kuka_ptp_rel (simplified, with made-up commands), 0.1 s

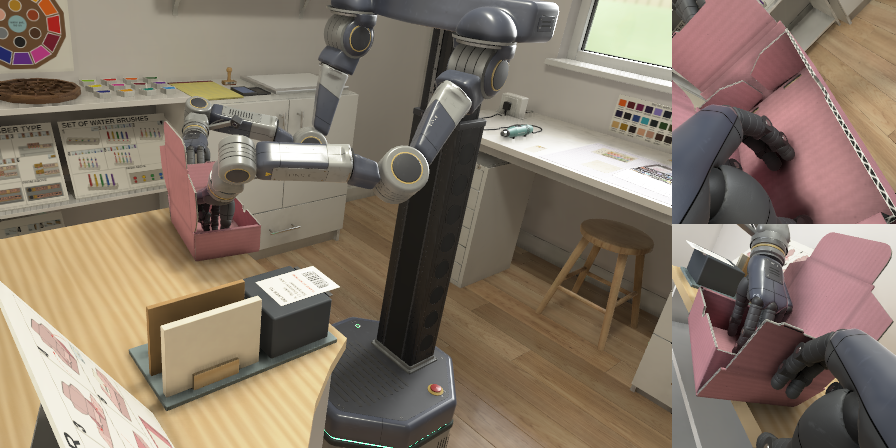R joints 6 22 26 79 60 -95 -73, 507 -178 873, 17 52 -84, 54 66 52, 38, tips 15 20 124, 24 73 126, 6 73 125, -10 40 66, -21 39 60. L joints 9 56 -51 47 75 -77 -75, 561 6 838, 4 -1 -100, 12 99 0, 47, tips 15 -16 125, 24 -79 125, 6 -77 125, -9 -40 65, -21 -40 59. Torso joints 585. Base. Camera 1049 942 1389, -59 -68 -43, -78 61 10

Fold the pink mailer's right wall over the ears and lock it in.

R: PTP_REL {A1 -0.03, A2 1.64, A3 -1.13, A4 -1.40, A5 -0.50, A6 -1.18, A7 -2.63}
R: GRIP(38.6)
L: PTP_REL {A1 0.04, A2 -0.03, A3 -0.01, A4 0.10, A5 -0.02, A6 -0.01, A7 0.05}
L: GRIP(50.9)
